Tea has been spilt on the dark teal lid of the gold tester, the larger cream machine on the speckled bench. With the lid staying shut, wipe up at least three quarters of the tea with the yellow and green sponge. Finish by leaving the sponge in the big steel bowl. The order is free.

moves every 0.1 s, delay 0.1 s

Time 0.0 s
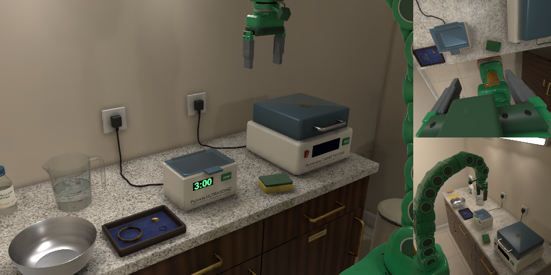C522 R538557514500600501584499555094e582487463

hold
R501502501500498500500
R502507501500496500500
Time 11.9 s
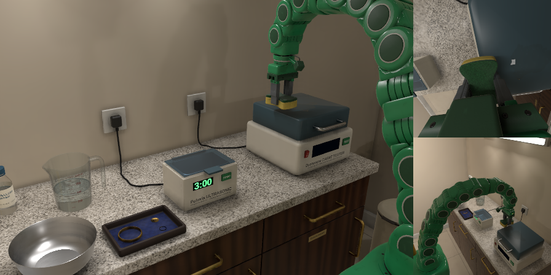C522 R560599564500600500584500555045e591511508

R458502463
R458502464
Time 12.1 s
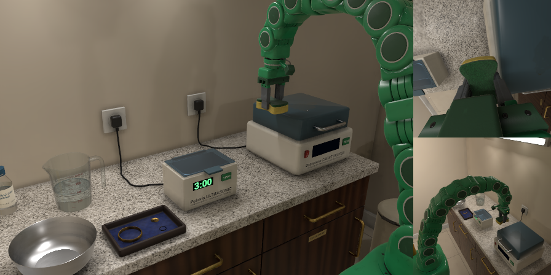C522 R552600555500600500584500555045e586510503

R458504463
R459504463
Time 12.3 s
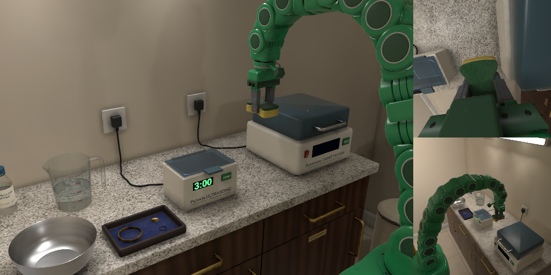C522 R542601548500600501584500555045e580509497

R458503463
R457503464
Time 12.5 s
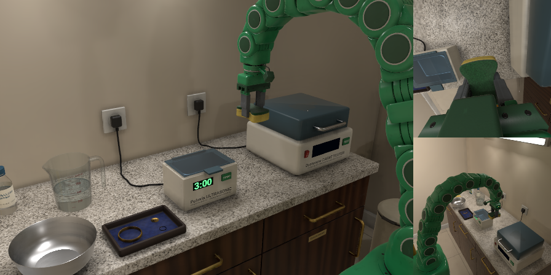C522 R534602539500600500584500555045e574508492

R458503464
R458504464
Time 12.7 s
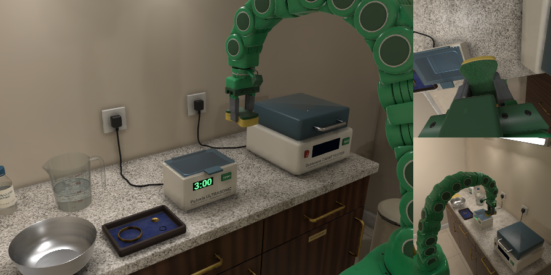C522 R524603532500600500584500555045e568508487

R458504464500500502500
R458504464
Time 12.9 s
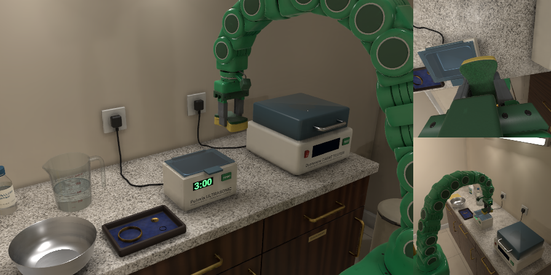C522 R515603524500600500584500555045e561509482

R458504463
R458504463
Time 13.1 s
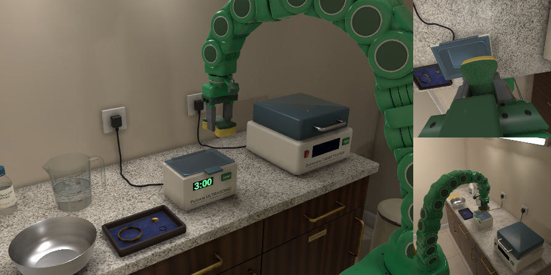C522 R506604516499600501584501555045e555509476

R458504464
R458504465
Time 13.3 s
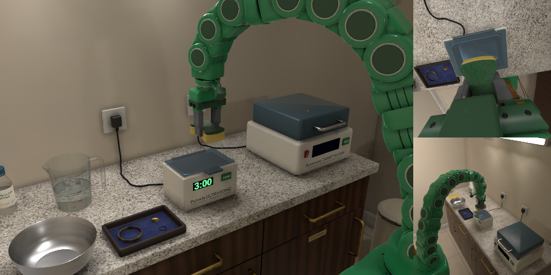C522 R498605508499600501584501555045e549510471

R457503464
R457503463
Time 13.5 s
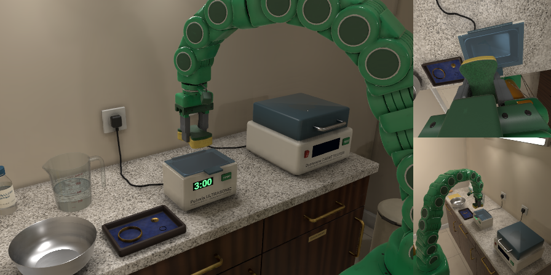C522 R488606500499600500584501555045e542512466

R457504463
R458504464
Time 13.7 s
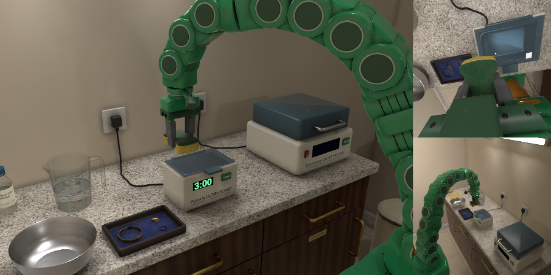C522 R479607492499600501584501555045e536514461

R458504464499500502500
R458504464
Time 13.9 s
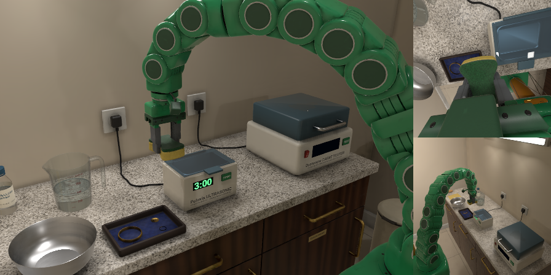C522 R470608484499600500584501555045e530517457

R457504464
R457504464
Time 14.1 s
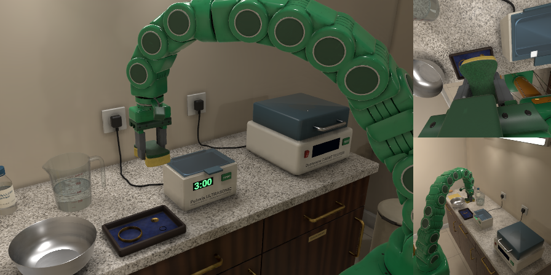C522 R461608476498600500584502555045e524519453

R458504464
R458504463
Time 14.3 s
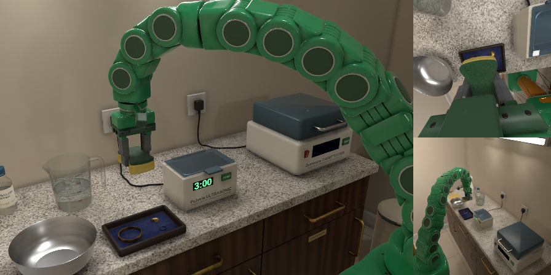C522 R452609468498600500584502555045e517523450

R457505464500500502500
R458505465
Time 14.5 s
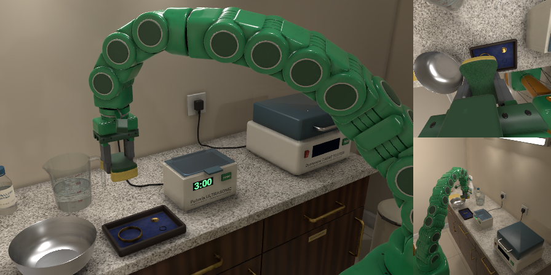C522 R443610460498600500584502555045e511528447

R460506466
R463505468e471528489
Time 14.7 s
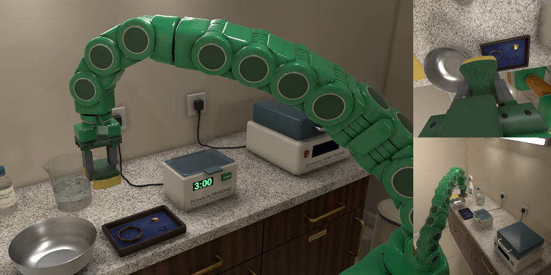C522 R434611452497600500584502555045e504534444

R466511471e471528486
R468517473500500501500e471531484
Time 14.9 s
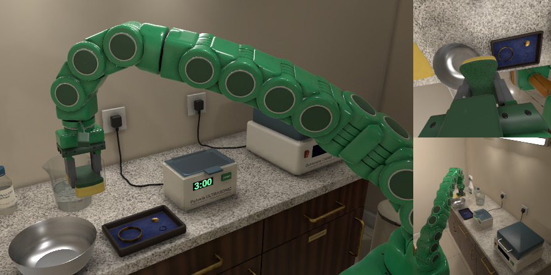C522 R425613444497600500584503555045e494543441

R471524475e472535483
R474532479500500500500e475538485
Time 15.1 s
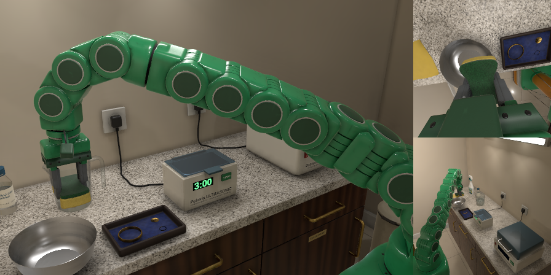C522 R420616440497600500584502555045e491547439

R480538483e480537489
R487533490
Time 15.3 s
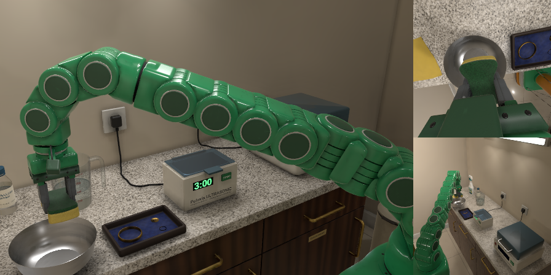C522 R415623435498600500584502555045e485556435

R493523495
R498512499500500500500
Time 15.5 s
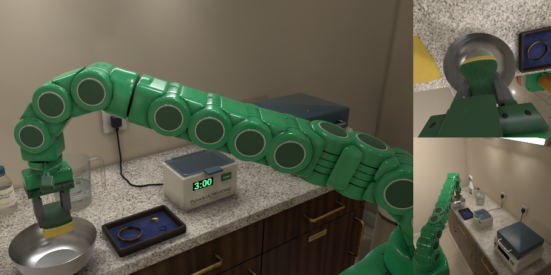C522 R413630433498600500584502555045e482562434

R500504500
hold
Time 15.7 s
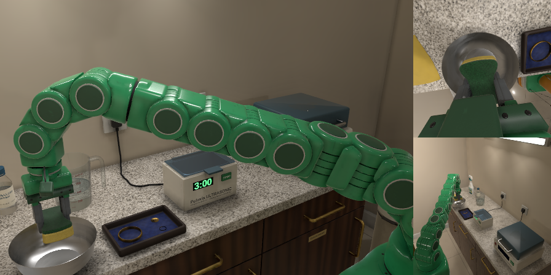C522 R413632433498600500584502555045e481564434

hold
R499507500
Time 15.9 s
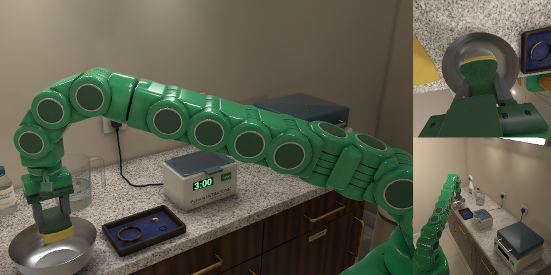C522 R413632433498600500584502555045e481564434

R499517499
R498528498500500499500
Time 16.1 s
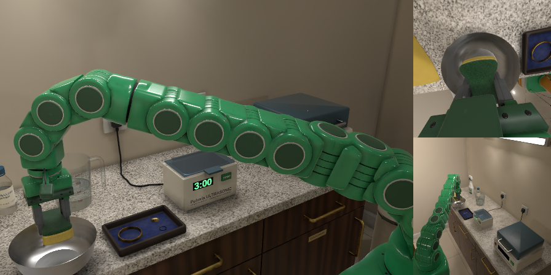C522 R412634433498600500584502555045e481565434

R498535497
R499535498500500499500
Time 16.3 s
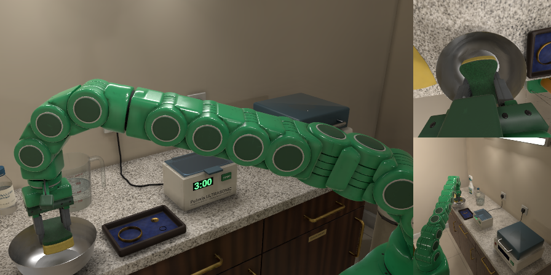C522 R412641432499600500584501555045e480568434

R499530499
R499523499
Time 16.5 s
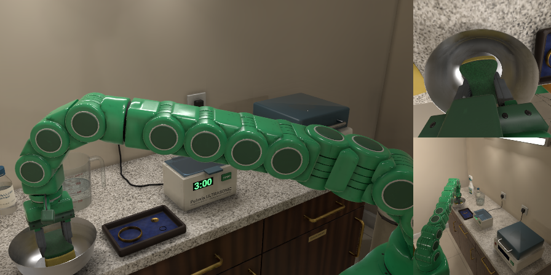C522 R412649432500600500584500555045e479572433

R500516499
R501508500
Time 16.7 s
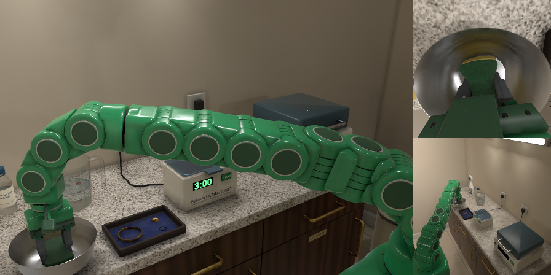C522 R411653432500600500584500555045e478575433

hold
R500501500
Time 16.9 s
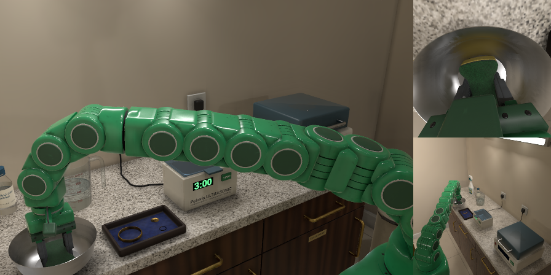C522 R411655432500600500584500555046e478575433

hold
R500500500500500500534
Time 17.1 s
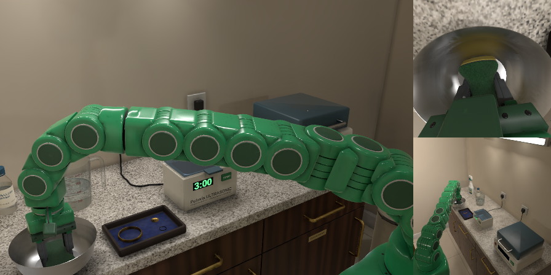C522 R411655432500600500584500555046e478575433

hold
hold
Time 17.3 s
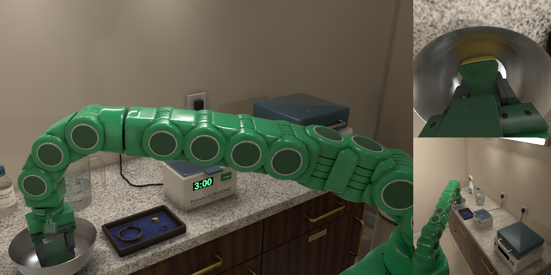C522 R411655432500600500584500555060e478575433

hold
R500498500
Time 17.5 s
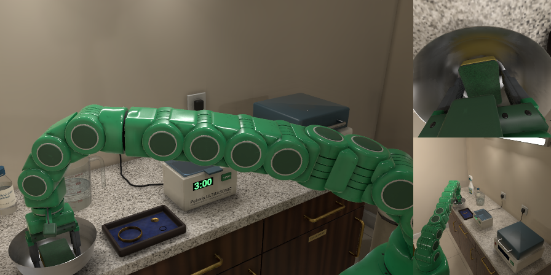C522 R411655432500600500584500555080e478575433

R500492500
R500483500
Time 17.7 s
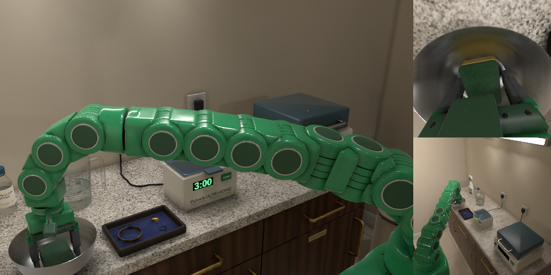C522 R411654432500600500584500555080e478575433

R501471500
R503462500
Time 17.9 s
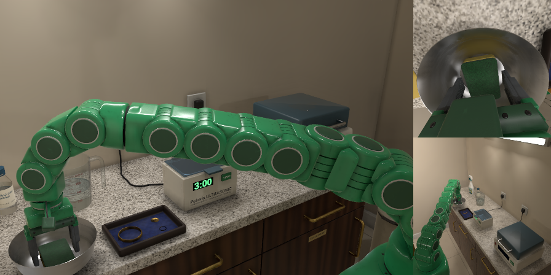C522 R411650432499600500584501555080e478574433

R507455499
R511453499
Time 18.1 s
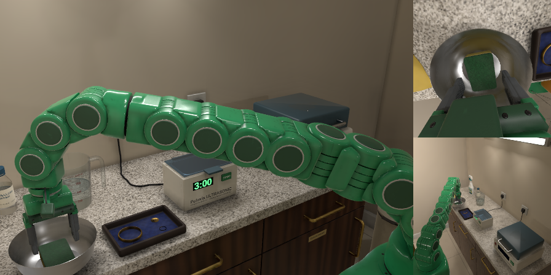C522 R412641432499600500584501555080e480570433

R515456499
R516459499
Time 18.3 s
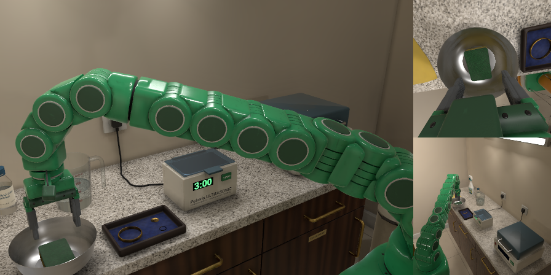C522 R415631432499600500584501555080e482562433

R513468498
R508481499
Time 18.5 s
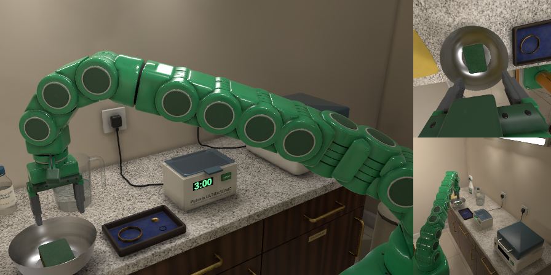C522 R419622431499600500584501555080e486554432

R504490500
hold
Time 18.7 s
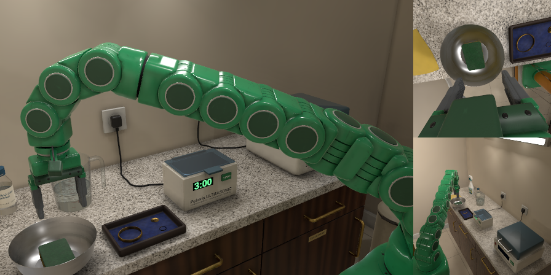C522 R420619431499600500584501555080e487551432

hold
hold
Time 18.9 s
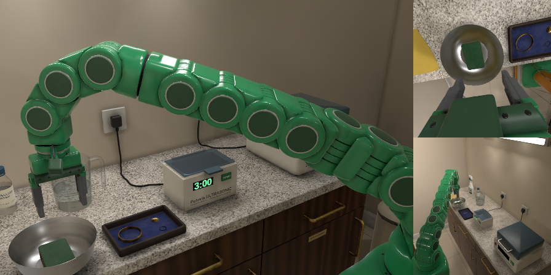C522 R420619431499600500584501555080e488551432

hold
hold
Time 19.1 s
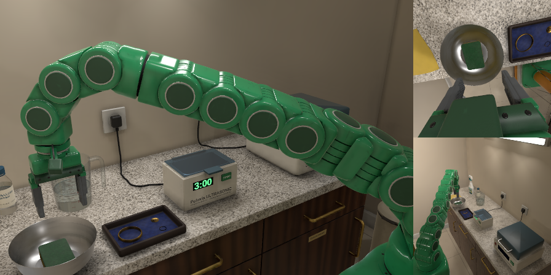C522 R420619431500600500584500555080e487551432

hold
hold
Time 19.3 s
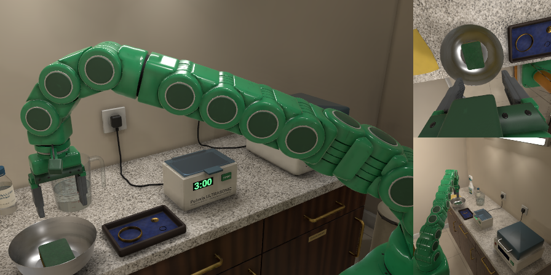C522 R420619431500600500584500555080e487551432

hold
hold
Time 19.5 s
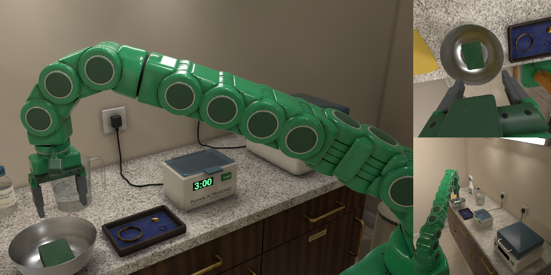C522 R420619431500600500584500555080e487551432

hold
hold
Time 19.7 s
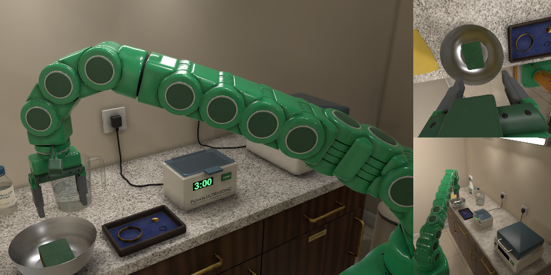C522 R420619431500600500584500555080e487551432

hold
hold
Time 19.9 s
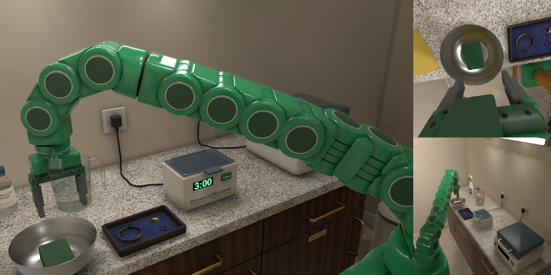C522 R420619431500600500584500555080e487551432

hold
hold
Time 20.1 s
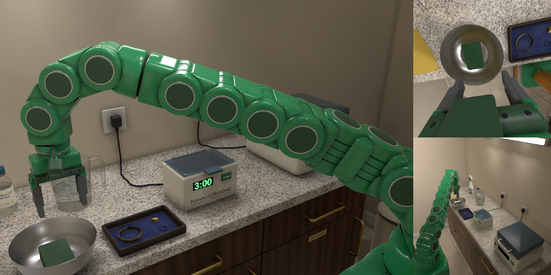C522 R420619431500600500584500555080e487551432

done
